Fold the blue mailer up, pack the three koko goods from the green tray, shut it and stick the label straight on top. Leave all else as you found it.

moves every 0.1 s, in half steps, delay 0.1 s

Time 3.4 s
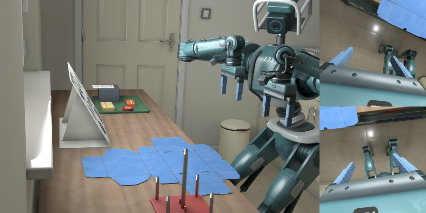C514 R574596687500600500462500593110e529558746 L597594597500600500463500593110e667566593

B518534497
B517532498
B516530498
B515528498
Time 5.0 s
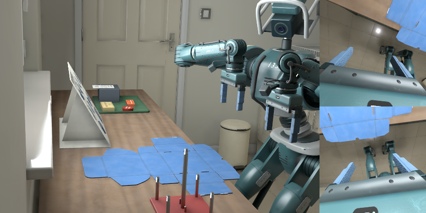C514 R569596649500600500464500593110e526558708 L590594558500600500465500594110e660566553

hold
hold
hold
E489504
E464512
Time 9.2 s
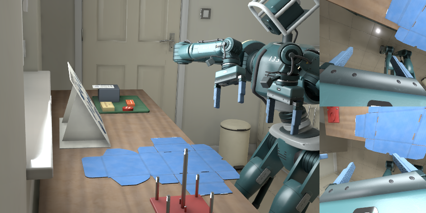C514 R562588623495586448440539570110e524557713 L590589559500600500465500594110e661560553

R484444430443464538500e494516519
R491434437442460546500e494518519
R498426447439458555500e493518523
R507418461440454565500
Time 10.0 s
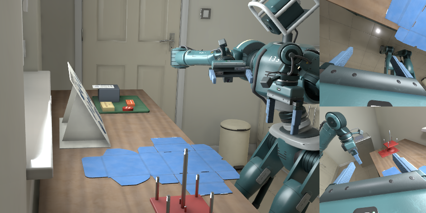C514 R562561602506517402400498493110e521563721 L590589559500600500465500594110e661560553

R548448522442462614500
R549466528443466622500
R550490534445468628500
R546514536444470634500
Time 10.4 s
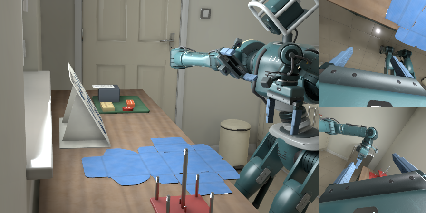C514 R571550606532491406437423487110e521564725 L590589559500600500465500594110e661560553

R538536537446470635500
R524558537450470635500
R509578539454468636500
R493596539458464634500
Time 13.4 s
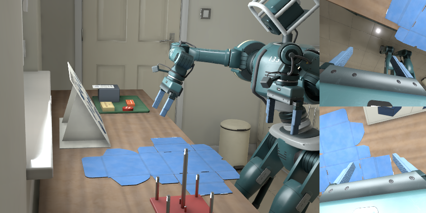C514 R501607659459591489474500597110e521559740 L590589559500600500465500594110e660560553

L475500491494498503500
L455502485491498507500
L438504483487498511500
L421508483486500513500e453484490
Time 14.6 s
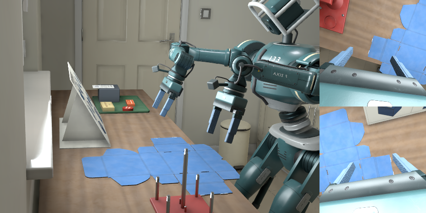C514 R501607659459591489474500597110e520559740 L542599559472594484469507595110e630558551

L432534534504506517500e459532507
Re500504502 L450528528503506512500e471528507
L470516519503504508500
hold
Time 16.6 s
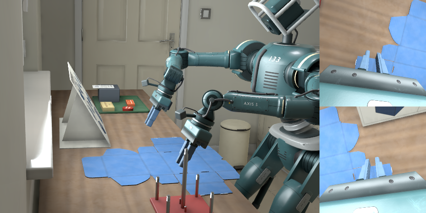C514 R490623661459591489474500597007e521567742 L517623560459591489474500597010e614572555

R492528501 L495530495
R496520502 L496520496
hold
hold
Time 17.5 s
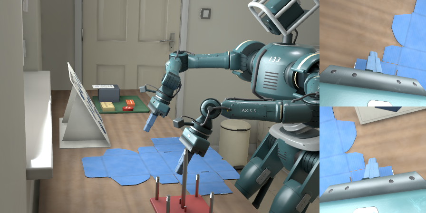C514 R489628661459591489474500597000e521570741 L516628559459591489474500597000e613574555

R500516500e500518500 L500518500e500518500
hold
hold
hold
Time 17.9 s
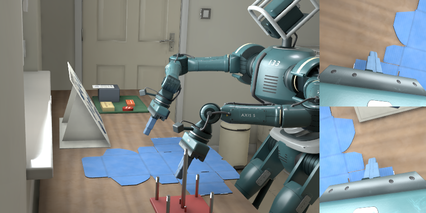C514 R489631661459591489474500597000e521573741 L516631559459591489474500597000e613577555

hold
R505524505500502500500 L501524506
R511544507 L503544512500502502500
R511548507 L505548511
R508534503 L504534504
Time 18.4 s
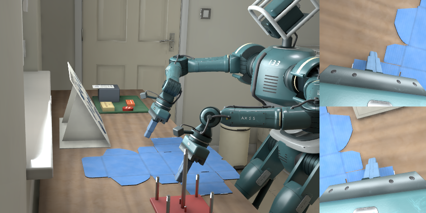C514 R491637662459591490475500597000e521576742 L517637561459590489475500597000e614580555

R506528503 L504526500
R502522500 L502522500
R500518500 L502516500
hold
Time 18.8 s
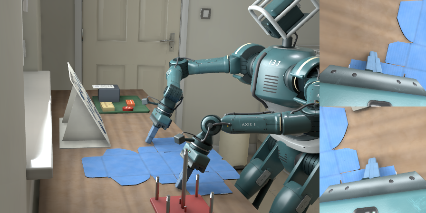C514 R492640662458590489475500597000e521578742 L517640561458590489475500597000e614581555

hold
R512512503 L512510503500502496500
R522506505500502498500 L522506505
R533504508 L529504507
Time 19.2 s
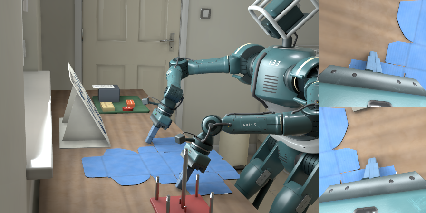C514 R492640662458590489475500597000e521578742 L517640561457590489476500597000e614581555

R535504508 L527504507
R523504507 L518504504
hold
hold
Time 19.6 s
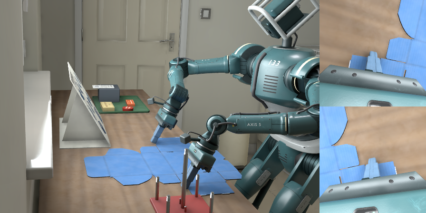C514 R497640664458590489476501597000e521578744 L522640562458590490476500597000e618580554

L502504500
R502500500500504496512 L504498500502498498500
R503480494493520487500 L518468504519488496500
R503458488487536476524 L535438510537474494500
R505458476481546472500 L560432519545466493500
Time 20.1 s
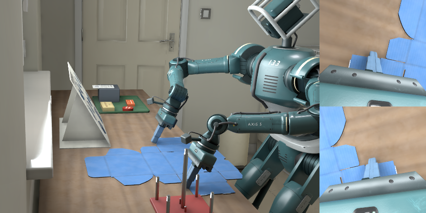C514 R497638663463592490485505599000e521577743 L524636563460592495470492595000e621578553

R508478467481548470536 L581450530547466493500
R512494453481548470500 L592468537545468495500
R513494443481548470535 L594478541543470495500
R516496433481548470500 L595486545541472495500
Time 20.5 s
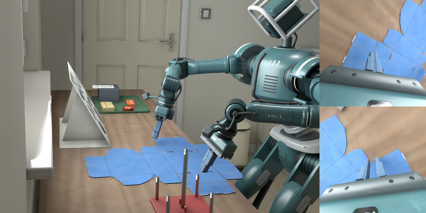C514 R499633655480597488521517596026e521578736 L541627569463592515448466579000e638575550

R517496427481548470529 L593492547539472494500
R519496422481548472500 L590500553535476494500
R519498420479546471523 L586508560529480495500
R519498420479546471500 L579516568525482497500
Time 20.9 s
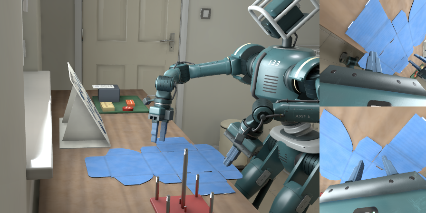C514 R502632642494598480553520583058e522581726 L558625578462588530435452559000e653571551

R517500421481548472517 L572522575525484497500
R519500424481548472500 L563528580527482497500e550482516
R517502425481548472515 L551534584527482497500e535492512
R516508433481546472500 L530548584527482497500
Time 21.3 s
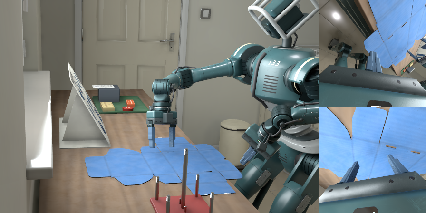C514 R506632625506594467581515557084e525585716 L573630593460582540427444541000e666566555

R513518441481544472507 L515562580527482495500
R509528461484536480500 L503572577527482495500
R504536480491524487500 L494572572525482497500
R503532492 L484560565518486498500
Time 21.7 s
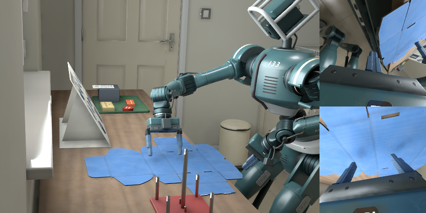C514 R509636613511587452597502526100e528592711 L577643612455574550421441517000e661572553

R500526498498502498500 L474542551510492499500e443542489
L459526538
R500514502 L451512522502498500500
L463482508
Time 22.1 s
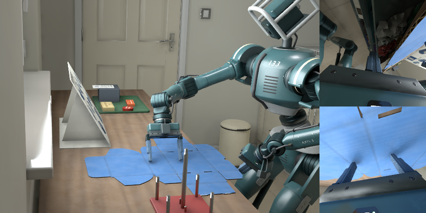C514 R509638613512586451597500524100e528593711 L570651622453571553420440508000e649580552

L476450499
L482432496
L477430493
L465432492
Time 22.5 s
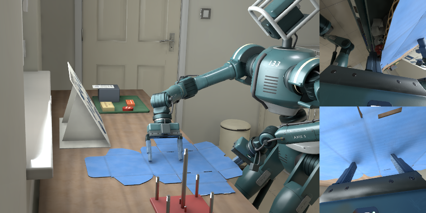C514 R509638613513586450597499523100e528593711 L566642622453571553420441508000e650578551

L453438490
L445448490504496496500
L439458489509490493500
L435470488514482487500
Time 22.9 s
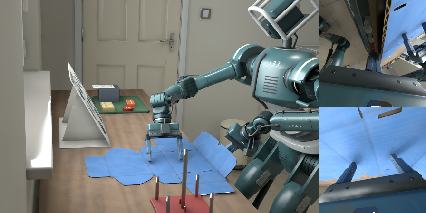C514 R509638613513586450597499523100e529593710 L557630620453571553418442505000e644577551

L431482488516476482500
L427498487518472480500
L431510488516474484500e445510504
L455510493511482491500
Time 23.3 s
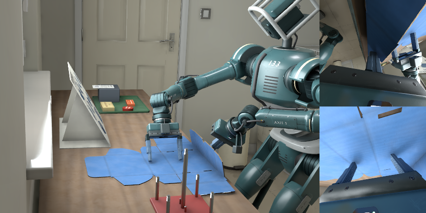C514 R509638613513586450597499523100e529593710 L546628618454571553413453488000e636580551

hold
L494502497502498500500
hold
hold
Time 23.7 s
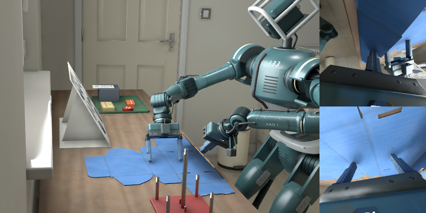C514 R509638613512586450597500523100e528593711 L541629617453571553412458479000e631580551

L531492494507500493500
L564484487514502484513
L578494469519502478500
L572504450519504476522
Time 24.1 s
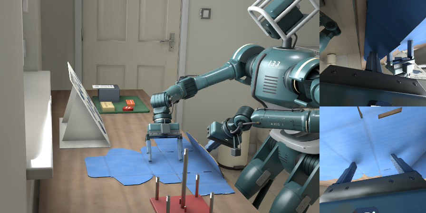C514 R509638613512586450597500523100e528593711 L547627616457570557410464477003e636579551

L562510437519504478500
L553512430519504478518
L543510426518502480500
L535508428518502480520
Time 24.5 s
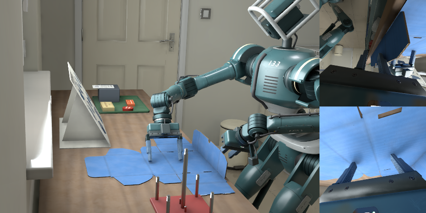C514 R509638613512586450597500523100e528593711 L560629605470568567405481476034e648576551

L529508427518504480500
L520506430516504482519
L489504454509502489500
L458504481504500496507
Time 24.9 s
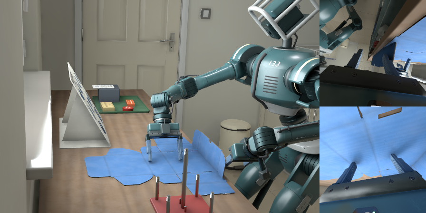C514 R509638613512586450597500523100e528593711 L566630590480563575403497476063e649576551

L441502507
L443502526e446512500
L447500540
L454502547
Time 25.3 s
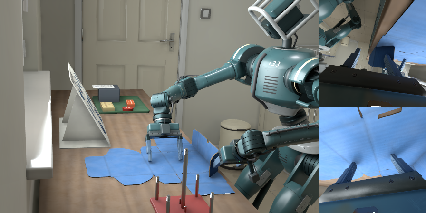C514 R509638613512586450597500523100e528593711 L556630590481561577403499476070e640579551

L472502553
L488500555500500500484
L497500542
L497502524500500498471
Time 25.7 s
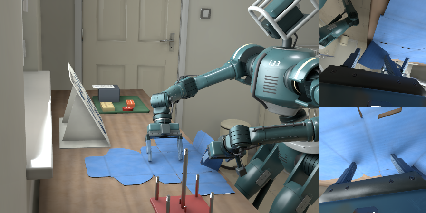C514 R509638613512586450597500523100e528593711 L550630601481562576403499476063e634581551

L494502513
L494500513500500498473
L494500513
R500510504502500500500 L494500513500500498477
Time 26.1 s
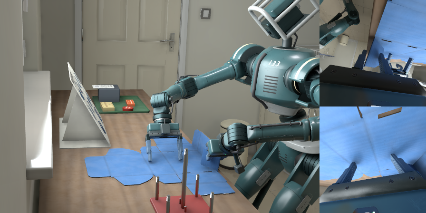C514 R509638613512586450597500523100e528593711 L549630604481562576403500476031e632582552

R496490514501506488500 L495502509
R491466529501514474500 L495502507500500500493
R483454538498518466500 L498500504500500500500
R481456542498518466500
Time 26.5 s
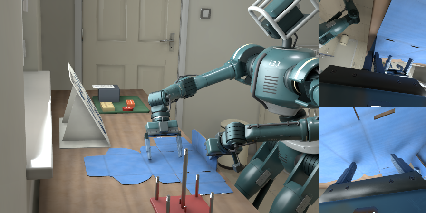C514 R508634616519584450598488517100e527592714 L548630606482562576403501476007e631582552

R480466548498518466500 L500502500
R480470554498518466500
R479476562498518466500
R476476566498518466500 L500500500
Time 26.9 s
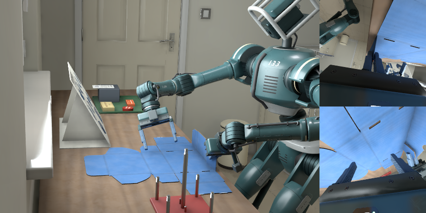C514 R504627627533577445593464505100e525592722 L548630606482562577403501476007e631582552

R476478568498518466500 L502498500500500502500
R476480570498518466497 L502492500500500504500
R474484567500518466500 L500484500502502502500
R472484563500518466500 L498478498504502496500
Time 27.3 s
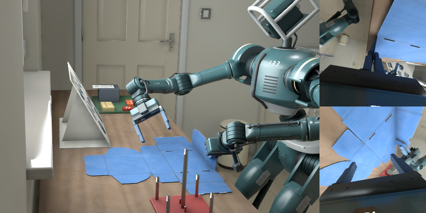C514 R499622641543567439581442494097e525593732 L549629606481562576403499476007e632581552

R473484555498518466500 L498472498507500493500
R474486547498518466500 L496466498507500491500
R478490534498518466500 L494460497507500489500
R484494518498516466500 L494458497510500487500
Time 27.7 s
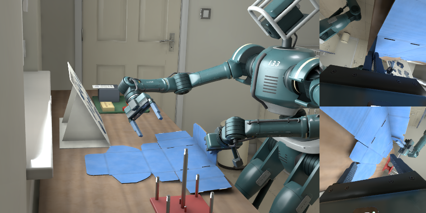C514 R493619652550555433563424485097e525594736 L548623606484559579403505476007e630580552

R489498511498518466500 L494456499510500487500
R489498507498518466500 L494456497510500487500e482484500
R487498505498518466500 L494454497510498487500
R488496503498518466500 L494454497510498487500
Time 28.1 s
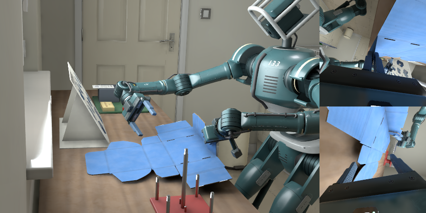C514 R490618654553540425540411480097e525595734 L547614605489556582404516477007e627578552

R486498502500518466500 L494456497510500487500
R485498504500518466500 L494456497510500487500
R484498502498518466500 L494460497509498489500
R484498502498520468500 L494464499509498489500
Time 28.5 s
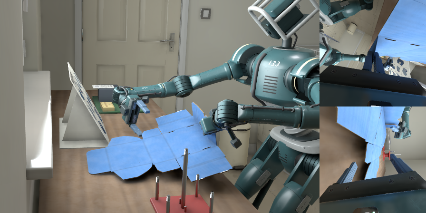C514 R487618655552529420517404477097e526596733 L546606605493552585406525477007e625576552

R484498500498518468500 L494470499507498491500
R484498502498518466497 L496476498505500493500
R484498502498518466500 L498482498505500495500
R484498502500518468500 L498488500
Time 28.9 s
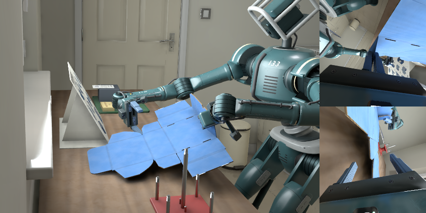C514 R484617655546515413490403478094e527599733 L545599604495548587408532477007e622575552

R488498501498512480500
hold
hold
hold
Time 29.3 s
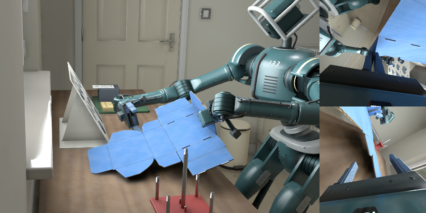C514 R481617655541508409473406480094e528601734 L544598604496547588409534478007e622575552

R516504468500500500490
R530508437500500500479
R536508420
R531506427500500500478
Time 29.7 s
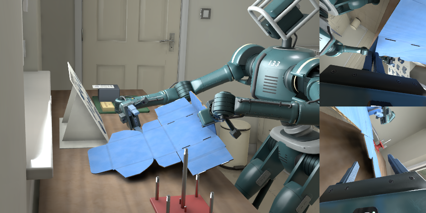C514 R485618649541508409473406480080e529603733 L544598604496547588409534477007e622575552

R527506441
R519506458502500500480
R514504465
R514502469500500500480
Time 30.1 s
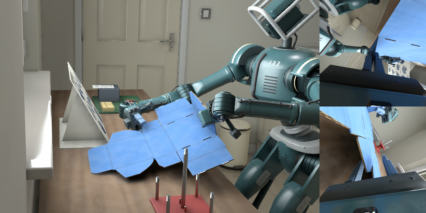C514 R490619636541508409473406479045e530605727 L544598604496547588409534478007e622575552

R510502481
R505502493500500500480
R500500496
R501500494500500500479
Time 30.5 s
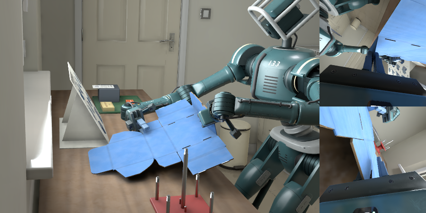C514 R492619633541508409473406479021e531605726 L544598604496547588409534478007e622575552

hold
R503498494
hold
hold
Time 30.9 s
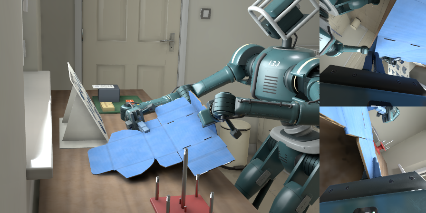C514 R492619632541508409473406480003e531605725 L545598604496547588409534478007e622575552

hold
R501498494496500516500 L500506504500500502500
R501496494493498529500 L500512504498500504500
R500496496490498537500 L502518504497500506500
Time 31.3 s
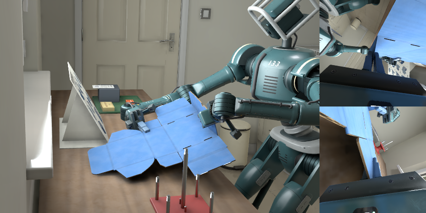C514 R492619632541508409482403483002e531605724 L545599604496548588408533478007e622575552

R500498496489498539500 L502520504497500506500
R502500498489498539500 L502520504497500508500
R502502498489496539500 L502522504495500507500
R504504498489496539500 L502522504495500507500
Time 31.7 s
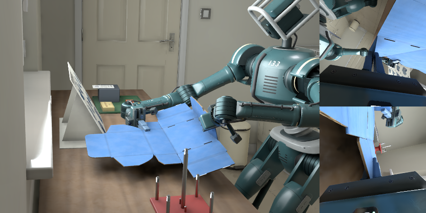C514 R492618632540510409504401490002e531605725 L546603604494550587407529477007e623576552

R504504498489496539500 L502524502495500507500
R506504501489498541500 L502524502495500507500
R508504501487498541500 L502526502495500509500
R508508501489496539500 L502526502495500509500
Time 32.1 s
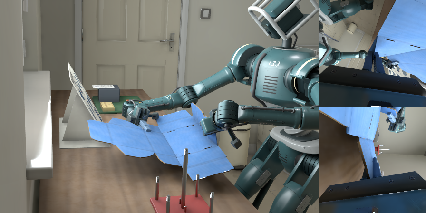C514 R492618632538512408532405501002e532608728 L546608605492553585405523477007e626578552

R510508501489496539500 L502526502495500507500
R512508503489496539500 L504526502495500507500
R512508503489498539500 L504528502495502509500
R512508503490498537500 L504528502495502509500
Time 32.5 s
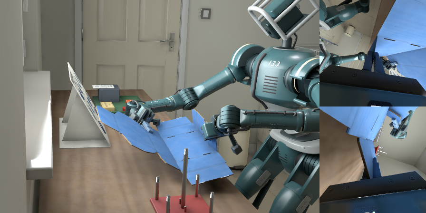C514 R494620632535514407555417509002e533610731 L547614605489555583404516477007e628579552

R512510503490496537500 L502526502495500507500
R514510504487496539500 L504526502495500507500
R514510504489498539500 L504526502493500507500
R514510504490498537500 L504526502495500507500
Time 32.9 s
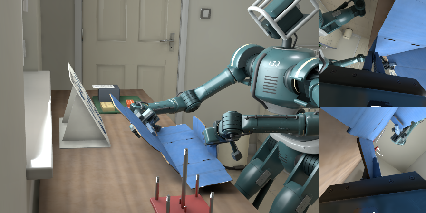C514 R497622633533514407573433515002e535613734 L548619606487557581403511476007e629580552

R513510506490498537500 L502526502495500507500e506498499
R516512504490498537500 L502526500495500507500
R515512506490498537500 L504522500495502507500
R515510506490498537500 L504522500495500505500
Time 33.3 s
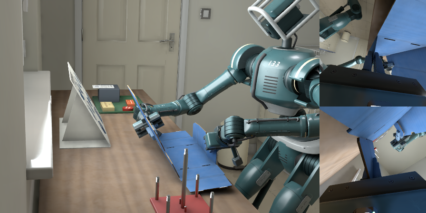C514 R500624634529514405588458521002e539618738 L548625606483560579403504476007e631580551

R515510506490498537500 L502520502495500505500
R515512506490498537500 L502520500495500505500
R517512506492498537500 L504518500
R518516504492498537500 L502514500498500502500
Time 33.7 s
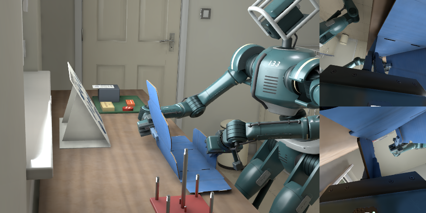C514 R503624635526513404595480523002e541621740 L549629607480561577403499476007e632581551

R516518504494498536500 L500508500498502502507
R510520503495500524500 L498504498
L497500494498500500516
L495496491
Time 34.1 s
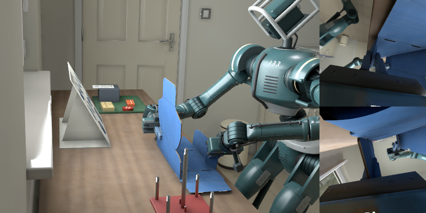C514 R506624636523513404597501523002e544623743 L549630606480562576403498476019e632581552

L497490488500502500500
L503466470495508509497
L510442447489512521490
L513444425486516531500
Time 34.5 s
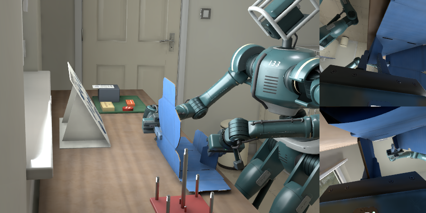C514 R506624636523512403597500523002e544623744 L549625602479563575402492479021e634580551

L506462412484518534491
L489484406484518532500
L471494408487516529491
L449502418487518529500
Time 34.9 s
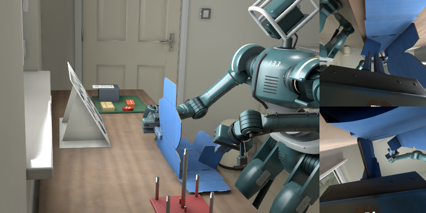C514 R506624636523513403597501523002e544623744 L549618584473565571406468493004e640577551

L436508426484518530500e443510505
L427524439484518532500e433512508
L423540451484516530500
L418550462484516530500
